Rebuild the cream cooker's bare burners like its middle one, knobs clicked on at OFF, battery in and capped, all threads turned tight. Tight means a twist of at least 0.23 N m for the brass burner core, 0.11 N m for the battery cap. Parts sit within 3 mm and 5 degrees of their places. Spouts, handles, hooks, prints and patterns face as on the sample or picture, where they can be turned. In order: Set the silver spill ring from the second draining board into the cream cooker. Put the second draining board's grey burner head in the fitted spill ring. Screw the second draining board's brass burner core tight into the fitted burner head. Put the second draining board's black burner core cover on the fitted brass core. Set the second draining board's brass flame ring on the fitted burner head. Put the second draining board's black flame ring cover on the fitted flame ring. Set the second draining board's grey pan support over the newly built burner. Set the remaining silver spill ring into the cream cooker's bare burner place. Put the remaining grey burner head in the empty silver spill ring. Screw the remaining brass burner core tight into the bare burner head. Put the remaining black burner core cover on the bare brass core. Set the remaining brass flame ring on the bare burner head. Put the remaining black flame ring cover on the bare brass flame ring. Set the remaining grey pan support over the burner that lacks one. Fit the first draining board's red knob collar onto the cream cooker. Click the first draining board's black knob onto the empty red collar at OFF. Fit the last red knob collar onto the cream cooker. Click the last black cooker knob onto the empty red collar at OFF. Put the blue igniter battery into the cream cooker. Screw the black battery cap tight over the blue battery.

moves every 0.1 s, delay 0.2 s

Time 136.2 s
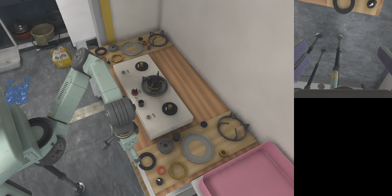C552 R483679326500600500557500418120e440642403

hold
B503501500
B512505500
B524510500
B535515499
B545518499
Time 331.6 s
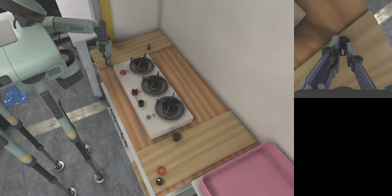C552 R434732508500600500403500524010e346659492

hold
hold
R501488499
R503476497501501500500
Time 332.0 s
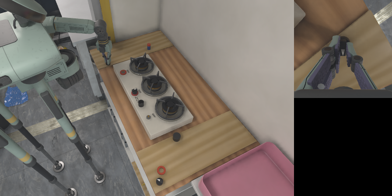C552 R434732508500600500403500524010e346659492

R509465489500507500500
R517461480500515500500
R525463471500522500500
R530471464499527501500
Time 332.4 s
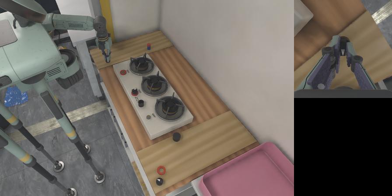C552 R436721504500600500405500531010e348653491

R532480461499528501500
R535486459499529500500
R535493458499529500500e545510529
R534499459499528499500e551520532
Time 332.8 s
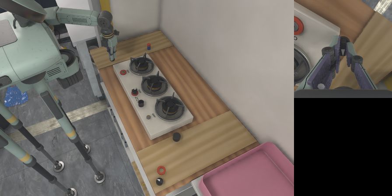C552 R449709489499600501424499565010e362648498

R528507467499523499500e543516523
R519511477500517500500e531508514
R509508488500509500500e516503506
R503503497
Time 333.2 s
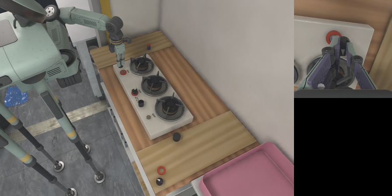C552 R462710474500600500453500588010e380653508

hold
hold
R500500500
hold
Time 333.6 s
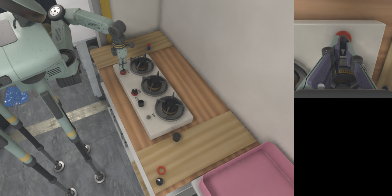C552 R464711472500600500457500590010e381654509

R500501500
R500503500
R500505500
R500506500
R500506500
